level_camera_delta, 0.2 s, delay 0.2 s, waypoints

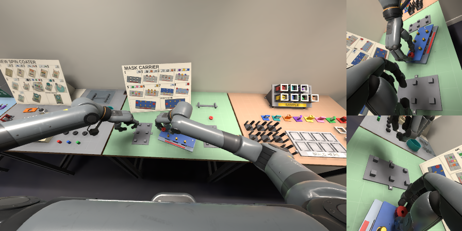R -57 570 356, 0 100 -1, -87 0 49, 19, tips 17 27 123, 25 62 124, 6 61 124, -14 43 57. L -228 512 322, 0 100 0, -89 0 -46, 9, tips 17 -28 108, 26 -64 109, 6 -43 75, -13 -40 66. Base. Camera 618, 0 78 62, 100 0 0

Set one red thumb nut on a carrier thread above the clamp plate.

R500500501501523500503t500499500i500502500m500502500r500500500 L500500500500500500501t500499499i500500501m500500499r500500500 B500500500
